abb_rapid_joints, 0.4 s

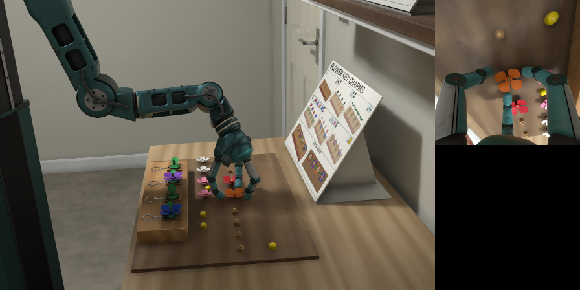R joints -19 11 81 -32 -66 -125, 486 81 32, 0 0 -100, -87 50 0, 60, tips 0 -39 152, 33 19 153, -33 19 153. Torso joints 784. Base. Camera 707 -1031 592, -21 91 -36, 98 21 -5
MoveAbsJ [-18.6,11.2,80.5,-31.8,-66.2,-124.9], vmax, fine, tool0;
g_MoveTo 60.4;
Set_thumb [0.0,-38.8,152.5];
Set_index [33.4,19.3,152.7];
Set_middle [-33.1,19.1,152.6];
Set_torso [783.8];
Set_base [0.0,0.0,0.0];

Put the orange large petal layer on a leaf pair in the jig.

g_MoveTo 48.7;
Set_thumb [0.0,-33.8,152.5];
Set_index [27.5,16.6,151.7];
Set_middle [-28.1,16.4,151.6];
